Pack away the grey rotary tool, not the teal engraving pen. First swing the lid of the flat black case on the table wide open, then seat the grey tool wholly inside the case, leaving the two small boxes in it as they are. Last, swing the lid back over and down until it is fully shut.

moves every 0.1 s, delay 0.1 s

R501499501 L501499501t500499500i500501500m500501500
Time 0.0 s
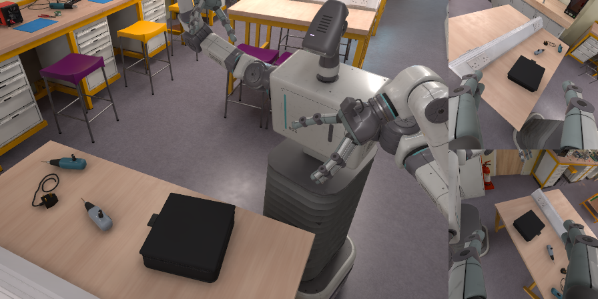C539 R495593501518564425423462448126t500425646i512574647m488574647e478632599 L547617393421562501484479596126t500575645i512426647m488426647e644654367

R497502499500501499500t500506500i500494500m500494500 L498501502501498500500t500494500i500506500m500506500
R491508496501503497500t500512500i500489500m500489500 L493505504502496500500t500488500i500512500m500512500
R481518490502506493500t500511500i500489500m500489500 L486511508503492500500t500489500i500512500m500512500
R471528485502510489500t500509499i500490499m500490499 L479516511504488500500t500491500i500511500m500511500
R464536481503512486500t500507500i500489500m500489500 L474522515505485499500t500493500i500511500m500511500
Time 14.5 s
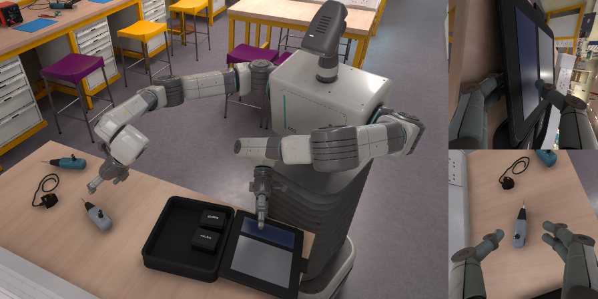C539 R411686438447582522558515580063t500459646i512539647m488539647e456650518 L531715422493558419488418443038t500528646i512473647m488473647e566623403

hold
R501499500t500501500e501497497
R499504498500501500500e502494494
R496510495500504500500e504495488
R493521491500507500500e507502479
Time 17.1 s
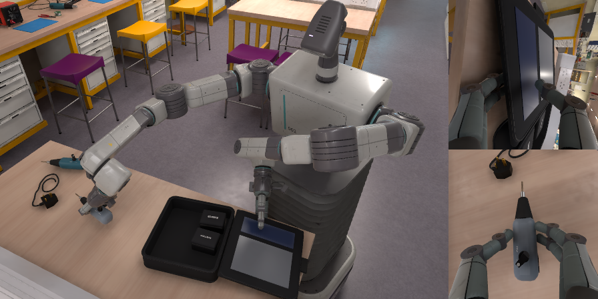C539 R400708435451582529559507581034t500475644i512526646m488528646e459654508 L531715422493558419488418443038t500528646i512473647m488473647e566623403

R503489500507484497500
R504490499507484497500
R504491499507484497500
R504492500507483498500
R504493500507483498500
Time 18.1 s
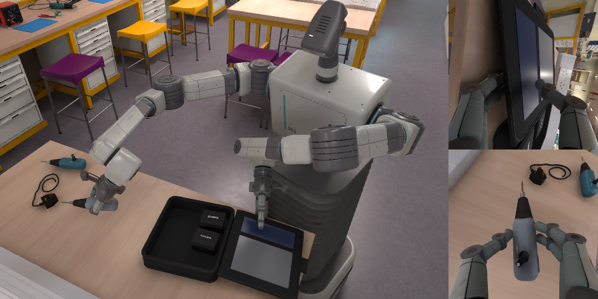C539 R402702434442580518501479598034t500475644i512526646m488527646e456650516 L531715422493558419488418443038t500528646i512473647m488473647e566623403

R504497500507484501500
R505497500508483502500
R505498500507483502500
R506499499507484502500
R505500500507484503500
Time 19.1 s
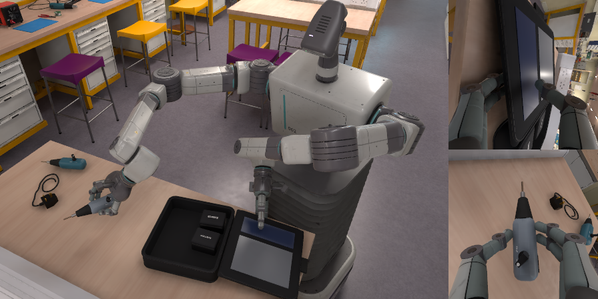C539 R405704433431572498449453572034t500475644i512526646m488527646e454649527 L531715422493558419488418443038t500528646i512473647m488473647e566623403

R505504501506484505500
R505505501505483505500
R504505501505484506500
R504506502505484506500
R504507502504483506500
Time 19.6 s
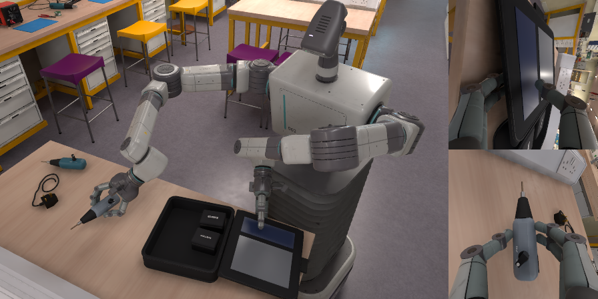C539 R406708433426566483436440548034t500475644i512526646m488527646e453649535 L531715422493558419488418443038t500528646i512473647m488473647e566623403

R504508502504483506500
R504508502503484507500
R503508502503485507500
R503507502503487506500
R502505501502490504500
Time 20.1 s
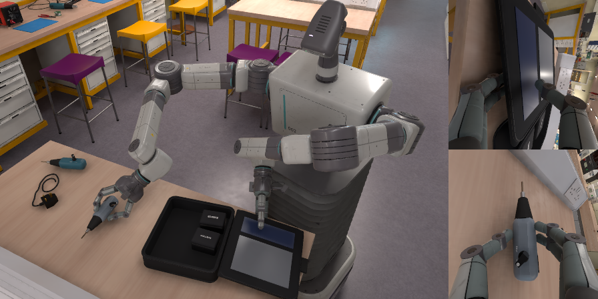C539 R407714434427559466433430524034t500475644i512526646m488527646e453651544 L531715422493558419488418443038t500528646i512473647m488473647e566623403

R502502501
R502499501500498501500
hold
hold
Rt500517494i500486496m500485496
Rt500506499i500495499m500495499
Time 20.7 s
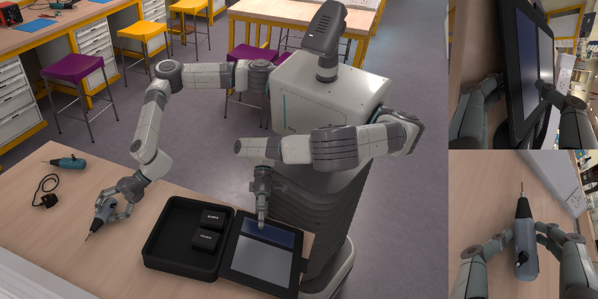C539 R408716434428557461433428518034t500475644i512526646m488527646e453651547 L531715422493558419488418443038t500528646i512473647m488473647e566623403

Rt500499500i500501500m500501500
Rt500499500
R501498500t500499499i500502500m500502500
hold
R502499500t500499500i500503500m500503500
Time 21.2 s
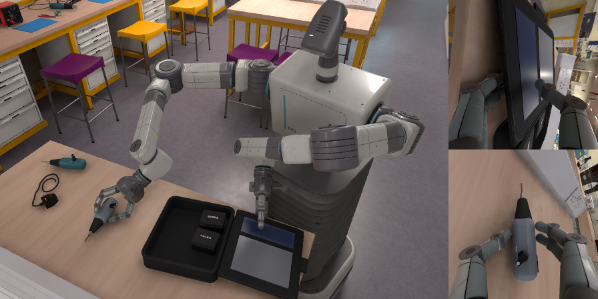C539 R408715434428557461433428518039t500472645i512527646m488529646e453651547 L531715422493558419488418443038t500528646i512473647m488473647e566623403

R505498499499500497500t500491500i500508500m500508500
R507496499499500494500t500488500i500509500m500508500
R508495499499500493500t500490500
R509496499499500492500t500493500
R506497499499501488500t500495501i500502500
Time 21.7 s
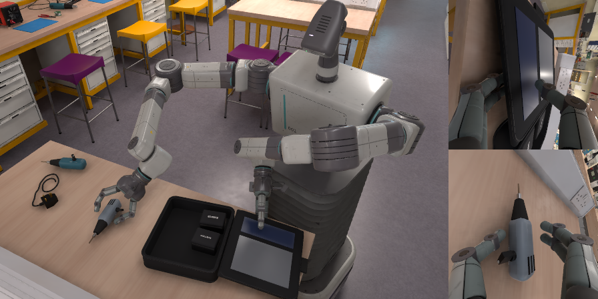C539 R410715433433562460427434519058t500462645i512536646m488537646e453651547 L531715422493558419488418443038t500528646i512473647m488473647e566623403

R501497500500502485500t500496501
R498497500501503484500t500498501
R498497500501503483500t500503500i500499500m500499500
R498498500501503483500i500498500m500498500
R497498501501502482500t500512498i500492499m500491499
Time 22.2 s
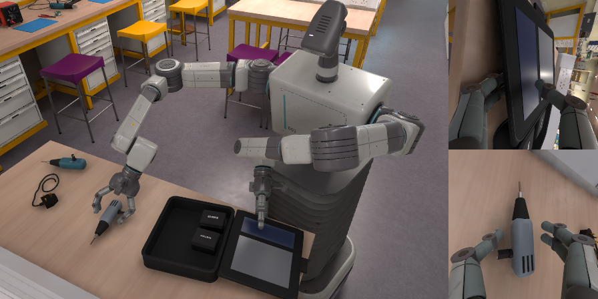C539 R410715433451579463413457523061t500459645i512537646m488537646e453650547 L531715422493558419488418443038t500528646i512473647m488473647e566623403

R497499501502502482500t500503500i500499500m500499500
R497500501502501482500i500501501
R498500501502501482500
R498499502501501483500
R499499502501501487500
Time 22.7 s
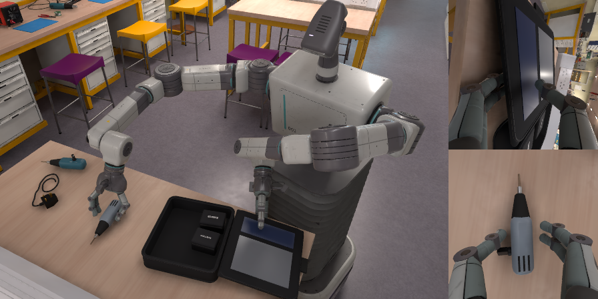C539 R409715434480592466404488525055t500463645i512536647m488535646e453652543 L531715422493558419488418443038t500528646i512473647m488473647e566623403

R498499502501500491500
R500499501500500495500
hold
R501498500500500500500
hold
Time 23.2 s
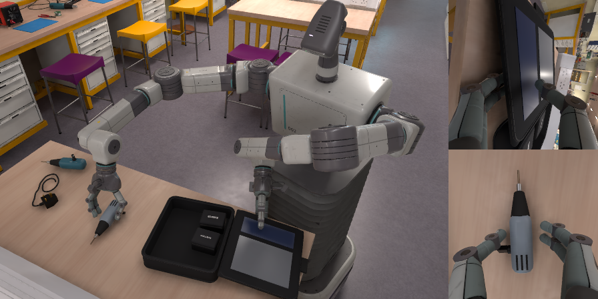C539 R408716435491594466403500526056t500463645i512536647m488535646e453654540 L531715422493558419488418443038t500528646i512473647m488473647e566623403

hold
R503498500t500503500i500497500m500497500
R505498500t500505500i500495500m500495500
R504497500i500495500
Rt500505500i500495500m500495500
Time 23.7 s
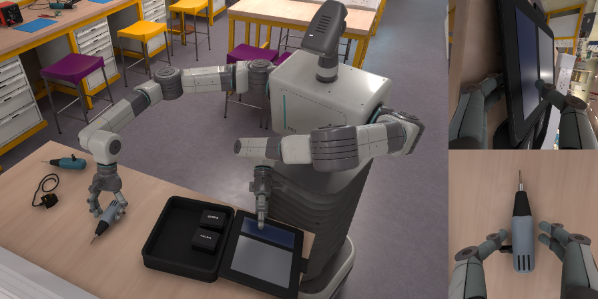C539 R409716434491594467403500525049t500466645i512533647m488532646e453654540 L531715422493558419488418443038t500528646i512473647m488473647e566623403

Rt500505500i500495500m500495500
Rt500505500i500495500m500495500
Rt500505500i500494500m500495500
Rt500505500i500494500m500495500
Rt500501500i500494500m500495500
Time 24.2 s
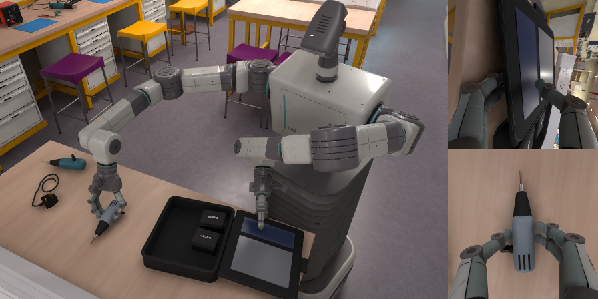C539 R409716434491594467403500526035t500473646i512525647m488526647e453654540 L531715422493558419488418443038t500528646i512473647m488473647e566623403

Rt500504499i500496499m500497499
Rt500513496i500490497m500491498
Rt500521492i500485494m500486495
Rt500522492i500484494m500485495
R501497500t500523492i500483495m500484495
R501490500t500522492i500483495
R501480500
R503465500
R507454499e499483496
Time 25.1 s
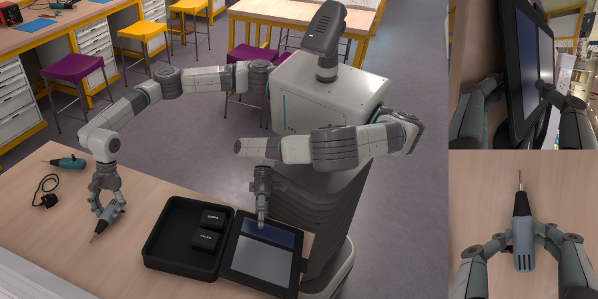C539 R409713434491594467403500526032t500475645i512524647m488524646e453653540 L531715422493558419488418443038t500528646i512473647m488473647e566623403

R522455496e500482499
R538467493
R549482490
R555493489
R558499488
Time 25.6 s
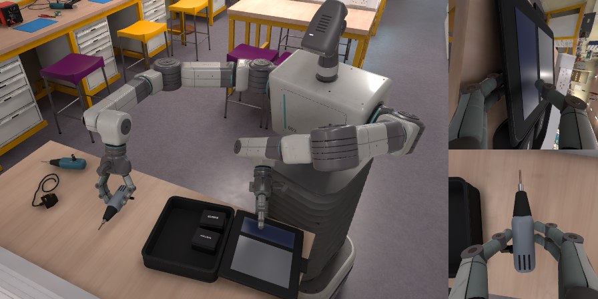C539 R423696431491594466403499526032t500475645i512524647m488524646e453646542 L531715422493557418488418443038t500528646i512473647m488472647e566622403

R558499489
R557499489
R557499489e501495483
R553499489
R545498491
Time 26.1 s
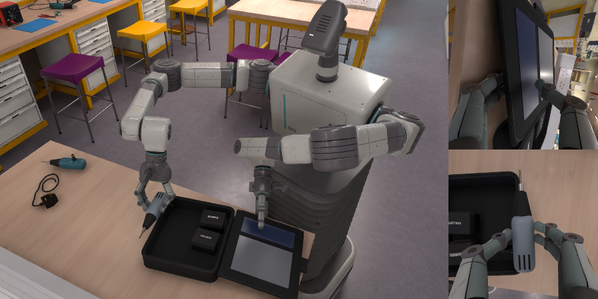C539 R453697424491594467403500526032t500475645i512524647m488524646e453645537 L531715422493558419488418443038t500528646i512473647m488473647e566623403

R536499494
R522498496
R512497498
hold
hold
